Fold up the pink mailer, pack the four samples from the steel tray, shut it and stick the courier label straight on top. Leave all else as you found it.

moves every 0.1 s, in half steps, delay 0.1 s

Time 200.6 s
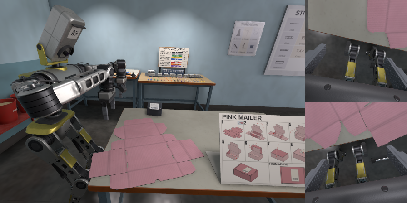C522 R446582409500600500499500400110e419537343 L447584486500600500499500400110e424545553

hold
R500506500 L500506500
R500520500e500518500 L500520500e500518500
R500536500e500536500 L500536500e500536500
R500542500e500544500 L500542500e500544500
R500536500e500540500 L500536500e500540500
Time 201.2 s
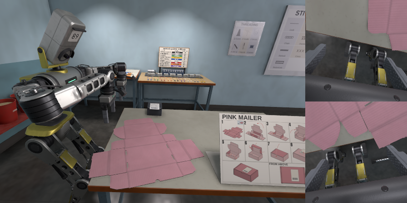C522 R446588409500600500499500400110e419541343 L447589486500600500499500400110e423549553

R500526500e500528500 L500524500e500528500
R500510500 L500510500
hold
hold
hold
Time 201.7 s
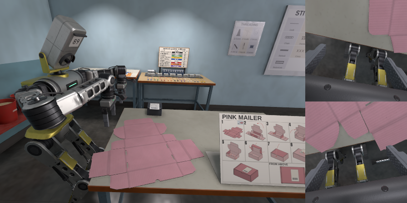C522 R446592409500600500499500400110e419547343 L447593486500600500499500400110e424554553

hold
B500500498
B500500492
B500500482
B500500471
R500500498 L502500498 B500500461
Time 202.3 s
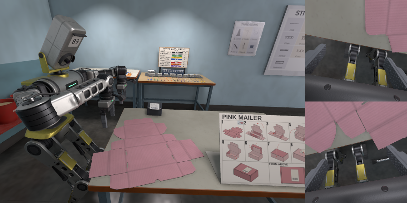C522 R445592406500600500495500400110e417547341 L448594483500600500495500400110e426555551

B500500451
R500500498 B500500443
B500500436
B500500430
L500500498 B500500425
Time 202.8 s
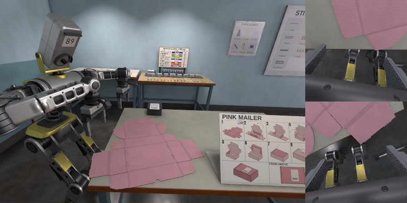C522 R434592388500600500474500403110e395547331 L454594462500600500474500403110e444555535

B500500422
B500500421
R498500500 B500500421
B500500423
B500500426
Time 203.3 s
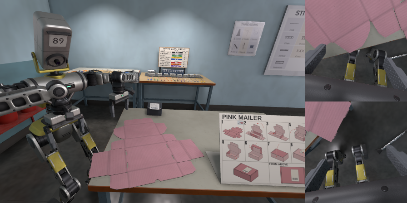C522 R412592367500600500447500415110e358547324 L453594432500600500447500415110e465555504

B500500430
B500500436
B500500443
R502500500 L500500502 B500500451
B500500461
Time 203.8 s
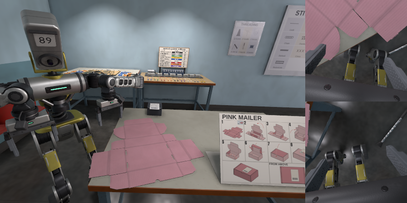C522 R390592355500600500428500430110e326547327 L446594408500600500428500430110e476555474

B500500471
B500500481
L500500502
R502500502 B508500499
L502500502 B523500501
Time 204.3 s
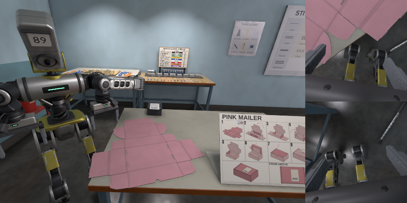C522 R383592352500600500423500436110e315547330 L442594402500600500423500436110e478555462

B539500500
B546500500
B544500500
B533500500
B516500500
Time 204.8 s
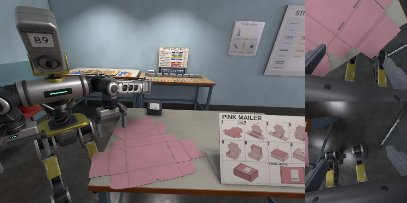C522 R397592336500600500423500436110e327547316 L456594386500600500423500436110e490555448

B502500504
B497500512
B498500523
B500500534
B501500544
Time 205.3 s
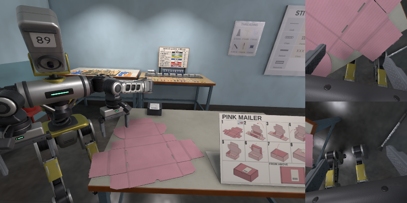C522 R402592337500600500426500432110e334547311 L459594389500600500426500432110e492555450

L500500502 B501500553
R502500502 L500500502 B500500561
B500500567
B500500572
B500500576
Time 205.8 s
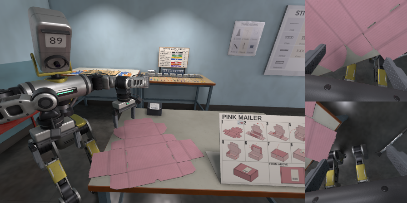C522 R423592347500600500443500418110e360547307 L467594410500600500443500418110e485555475

B500500578
L500500502 B500500579
B500500578
B500500576
B500500572
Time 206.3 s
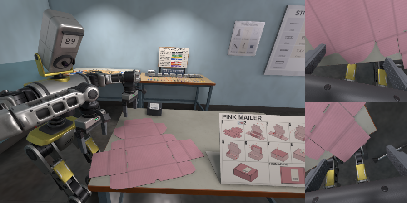C522 R445592367500600500470500405110e397547310 L469594440500600500470500405110e467555508

B500500567
B500500561
L500500498 B500500553
B500500544
R500500498 B500500534
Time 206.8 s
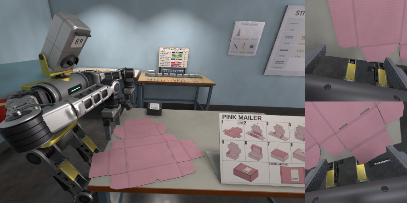C522 R458592386500600500492500400110e425547321 L464594463500600500492500400110e446555530

B500500524
R500500498 B500500513
R500500498 L502500498
hold
hold
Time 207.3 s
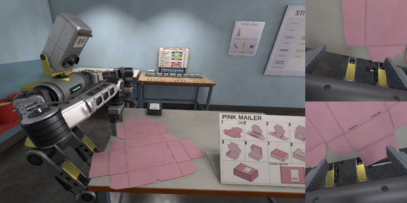C522 R461592391500600500498500400110e434547325 L462594469500600500498500400110e438555535

hold
R542512495505528495460 L502512481498478498460
R586522490512556489460 L504522460496458499460
R605528486514566487460 L506528452496450499460
R604528488514566487460 L507528454495448497460
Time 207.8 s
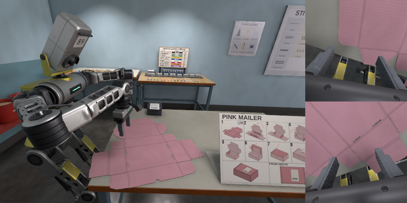C522 R472595390505600505473506404070e434549325 L463597463501600498519498402070e440556533

R602526491513566485460 L505528454495448497460
R604526490513568485460 L505526454495448497471
R604526488513568485500 L505526454495450497500
R604528488513566485469e525510530 L505528454495450497500
R604528488513566485500 L505528454495448497500
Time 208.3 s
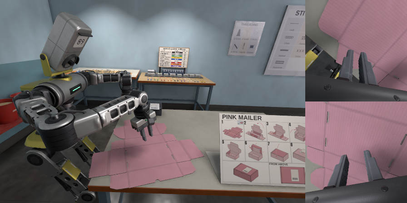C522 R500602387522597508424522439030e438554329 L464604451505600496562494422012e446559524

R602528491513566485500 L505530458495450497500
R594536490513566485500 L503540465495458497500
R582548491512560487500 L502552473495468497500
R554572495508536490500 L503568485498482498500
R528586498503512495500 L501572494
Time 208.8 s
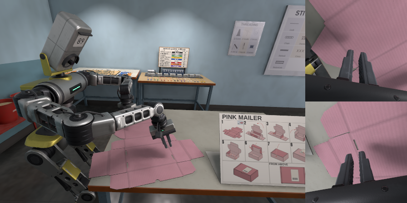C522 R524613384536593502407536493012e445558340 L465616441509599495587490451012e450565515

R512560499 L500548498
R504520501
R500500502500500498500 L500500500
hold
R500502500 L500500500
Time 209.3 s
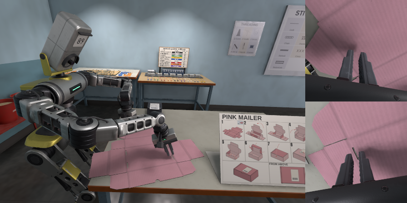C522 R526623384537593502407537495012e446564344 L465624440509599495587489452012e449570515

R500504500 L500504500
R500510500 L500510500
R500512500 L500512500
R500512500 L500512500
R500512500 L500512500
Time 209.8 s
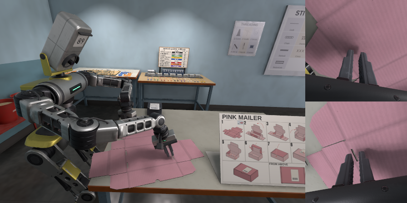C522 R527625384537593502407537495012e446565344 L465626440509599495587489452012e449571515

R500512500 L500512500
R500512500 L500510500
R500512500 L500510500
R500512500 L500512500
R500510500 L500512500
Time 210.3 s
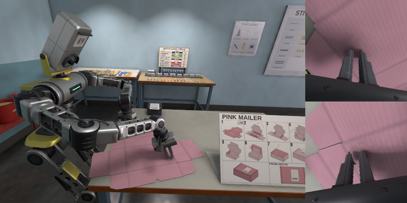C522 R527629384537593502407537495012e446567344 L465629440509599495587490452012e449572515

R500510500 L500510500
R500512500 L500510500
R500516500 L500514500
R500500500 L500500500
hold
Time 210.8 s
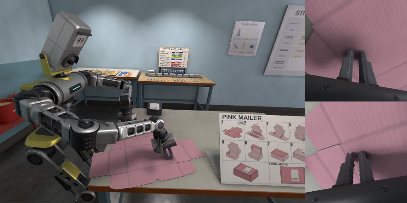C522 R526629384537593502407538495012e446567345 L465631440510599495587489452012e448573514

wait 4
R500504498 L500502500
R500508498 L500504500
R500512498 L500508500
R499514496500502502500 L500512500
R493516487501504504500 L504512499
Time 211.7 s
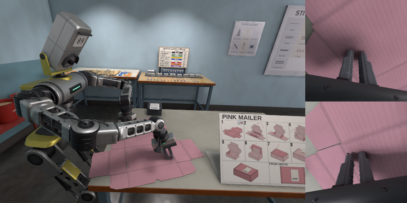C522 R526629384537593502407537495012e446567344 L465630441510599495587489452012e448573514

R486516474499504506500 L510512498
R482516463498506509500 L514512497
R481518461498508509500 L516512497
R481518459498508509500 L518512496500498500500
R481518459498506509500 L520512498
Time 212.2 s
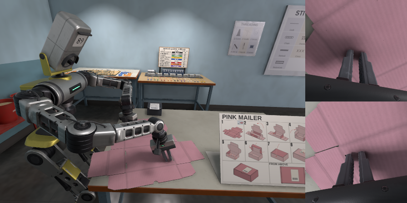C522 R524629380534594502406534499011e445567341 L467631440509599495587490452012e449573514

R479518459498506511500 L520514500
R478518462498506511500 L523512501502496498500
R478518462498506511500 L523512501
R478518464498506511500 L525512503500496498500
R476516464498506511500 L528512504500496498500
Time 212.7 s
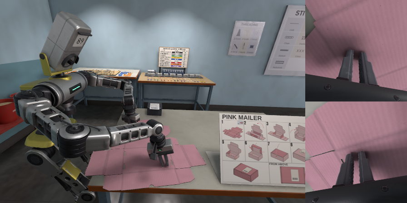C522 R519630372528596500404528504012e442567336 L471631439509599495588490453012e449573512

R473516467498506511500 L528514504500496500500
R471516469498506511500 L530514506502496500500
R469518472498506511500 L532514507502494498500
R468516474499506513500 L535512509502494498500
R466516476499504515500 L537514511502494498500
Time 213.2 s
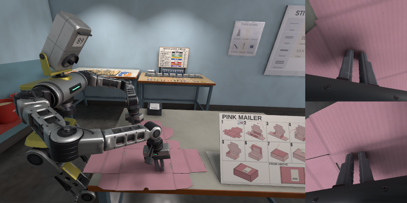C522 R513630366522598499403522509011e439566331 L477630440508600495589490456012e450572511

R467516480501504514500 L537514511502494498500
R466516485501504512500 L539514512502494498500
R467516489500502510500 L540514514502494498500
R465516491498502509500 L540514514500494498500
R464516493 L540514514502494498500
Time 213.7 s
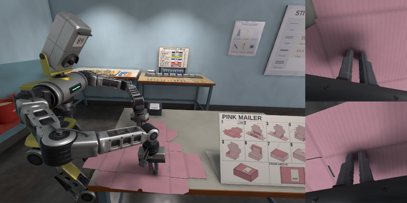C522 R505630362513599499402513512011e436565328 L485630442509600495591490460013e451572510

R465516497 L540514514502494498500
R465514501501500504500 L540514514502494498500
R468514505 L540514516502494498500
R469516509 L540514516502494498500
R467514509499498504500 L540514514501496496500
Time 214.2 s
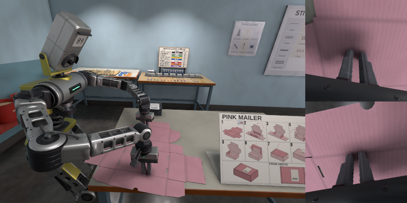C522 R497630362512599499402512513012e431565323 L494630444508600496593491465013e451571508

R466514513499496504500 L540514514501496494500
R466514515500496502500 L540514514500494492500
R469514517500496502500 L539514512498494490500
R470514521501496504500 L537512512498496490500
R468514523501496504500 L537514512498496488500
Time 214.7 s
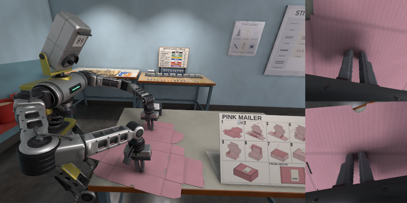C522 R490630365512599499401512510011e429565320 L502630446512599495594487469013e452571506

R468514523500494502500 L535514513498496488500
R470514525500494502500 L534514513498496490500
R471514527501494504500 L533514511500496490500
R473514528501492504500 L533514509500496490500
R475514528500492502500 L530514508498498490500
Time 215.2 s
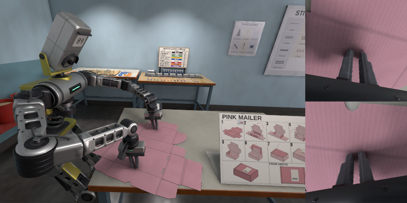C522 R483630370511599499401512506011e427565319 L510630449521598493594478472013e452571506

R482514520
hold
L505514503
hold
R499510504 L502510500
R513488503502500500500 L487488488502504500500
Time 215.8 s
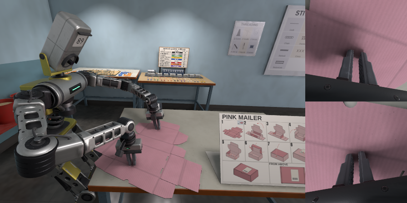C522 R480631374512599499401512503012e428566320 L513630449525597492593474473012e452571507

R533466501501500496500 L466466473502510502500
R565464496501500487500e517484513 L436468450503516503500
R586482492501500484500e525488521 L415484438503522505500
R598496491500502482500 L408498432504524507500
R598498491500502482500 L408500432504524507500
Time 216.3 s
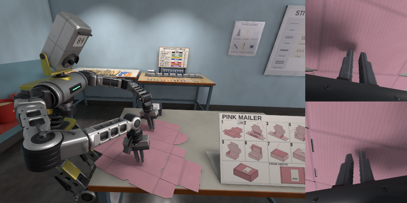C522 R492625373519598500402519503012e431563323 L501625440521597492590477462012e452569506

R598496491498500480500 L407500430504526507500
R600496491498500480500 L407500430504526509500
R600496491500502480500 L410500431504524509500
R596498490500502482500 L410500433504524507500
R578506492499500484500 L413504437503524505500
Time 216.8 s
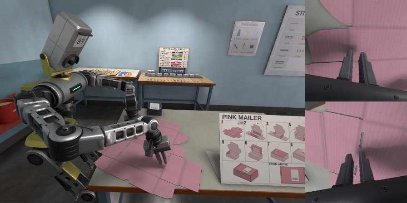C522 R519624371535594499406535504012e440565332 L476624421512599491580485442012e454569496

R556518496499500488500 L424510442503520505500
R530528498 L454524465503512503500
R510530500499500496500 L483536487
R502526500 L498534498
R498518500 L500522502
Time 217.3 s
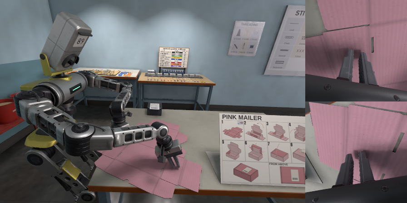C522 R532629369543590498410543504012e444568340 L460629409508599493571489430012e454572485

R489516498501502504500 L501512514500498502500
R478516494502502508500 L500512527500496502500
R472516494501502512500 L502512536502494500500
R468518493499502515500 L502514540502492500500
R468518493499500515500 L503512542502492502500
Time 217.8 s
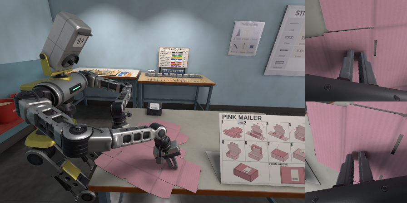C522 R529629369541591499409541505011e443568338 L460630413508599492572488432011e454573489

R466518493499500515500 L503514542502492502500
R466518493499500513500 L504514540502492502500
R466516495499502515500 L504514540502492500500
R466518495499502515500 L507514541504492499500
R467518497501500514500 L507512541504492501500
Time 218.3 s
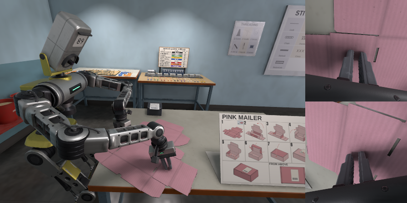C522 R522630368532595498406532506011e441567336 L460630421508599491577488437011e453573498

R465516497501500514500 L507514541504490501500
R465516497499500515500 L506514540504490499500
R475516499 L506512527
R487516499
hold
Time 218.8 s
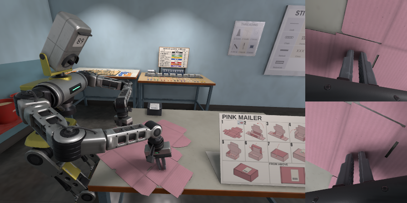C522 R515630368525597499403525506011e440567333 L461630429509599493581489442012e452573505

hold
R482514500500500510500 L507512521502496500500
R469514500499500515500 L509512535502492500500
R464516502499500515500 L511512541502490500500
R464516504501498514500 L510514539502490500500
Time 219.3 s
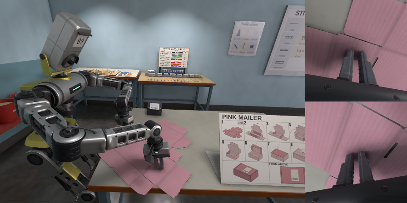C522 R512630368520598499402520506011e440567333 L462630433509599493583489445012e451573507

R462516504501498514500 L512514538502490500500
R460516504499498515500 L513514540504490501500
R460516506 L512512538504488499500
R463516508 L514512538504488499500
R463514508501498506500 L515512540502490500500
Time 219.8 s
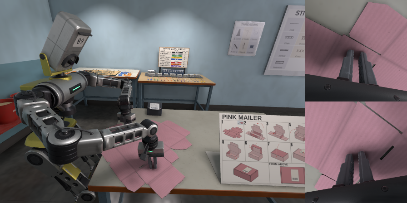C522 R504630370513599499401513505011e438566331 L464630441509599494587489452012e449572515

R461514510 L516512537502490500500
R461514510499498504500 L516514537502490500500
R464514512 L518512537502490500500
R464514512500496502500 L518512535504490499500
R464514514501496504500 L518514535504490499500
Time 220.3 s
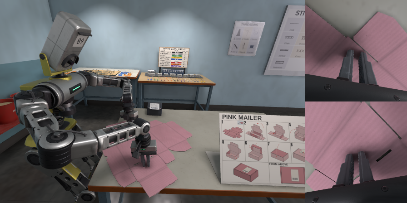C522 R496630372512599500401512504011e435566327 L467630449509599494591489460012e446571521

R462514514499496504500 L517514533502490500500
R463514516499496504500 L518512535502490500500
R464514516501496504500 L519514533502490500500
R465514518501496504500e495500495 L519514533504490499500
R463514518501494504500e495498495 L519514533504490499500
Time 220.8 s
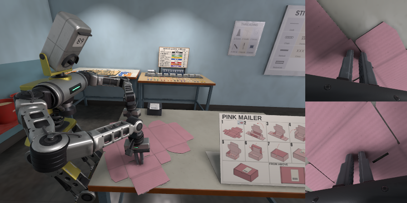C522 R488630376512599500401512501011e432567324 L471630455509599495594490467012e443571526

R465514520501494504500 L521514532502490500500
R465514520501494504500 L521514530502490498500
R466514522501494504500 L521514530502492498500
R466514522501494504500 L520514528502492500500
R466514522498494502500 L520514528502492500500
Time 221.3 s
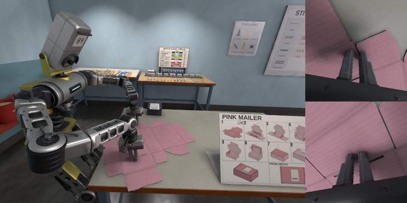C522 R480630380512599501401512496011e431566323 L475630461510599496596489474012e441570529

R468514521498494502500 L522514528502492500500
R468514523501492504500 L522514528502492500500
R469514525503492503500 L522514526502492498500
R470514525501492504500 L521514524502494498500
R479514517 L516514517
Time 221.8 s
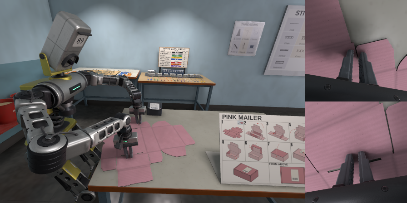C522 R474631385512599501401512490011e431566323 L480630466510599497597490480012e440570531

hold
hold
hold
R490514510 L512512510
R487514515 L519512514
R486514519 L524514515
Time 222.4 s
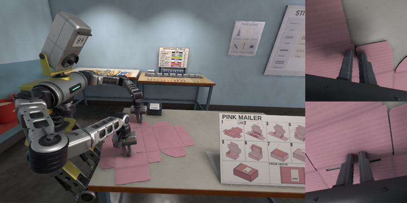C522 R472631387511599501401511489012e432567324 L481630468510599497598490481013e440569531

R486514519 L526514515
R486514519 L526514515
R484514522 L525514513502498498500
R486514521502500502500 L525514513
R486514521 L525514513
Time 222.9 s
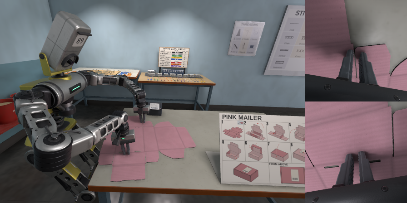C522 R469631391511599500401511489012e434567326 L487631470510600498598490481013e440569530

R484514522 L525514511
R487514523 L525514511
R487514523 L525514511
R488514521 L522514510
R489514517 L516514507
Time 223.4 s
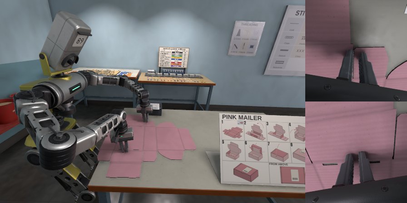C522 R467631395511599500401511489012e435568328 L492631472510600498598490481013e441569529

R494512511 L509510506
R495498507 L505498503
R497480505 L503480503
R498456502 L502454502
R498442500 L500440502
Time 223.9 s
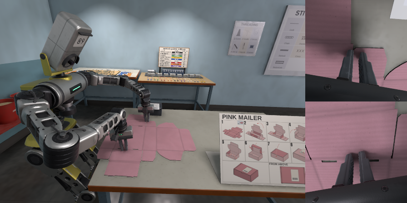C522 R466629397510599501401510489012e436568329 L494629473510599498598490481012e442568529

R500460498 L500460502
L500486500
hold
hold
hold
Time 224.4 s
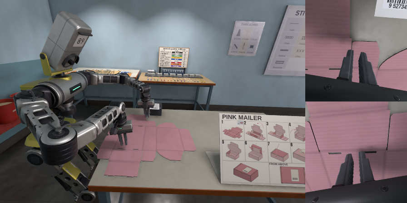C522 R466621397510599501401511489012e436564328 L494620473510599498598489481012e442565530

hold
hold
L502504500
R500502502
L500502500
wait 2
R526502488500468500538 L504502499500532500538
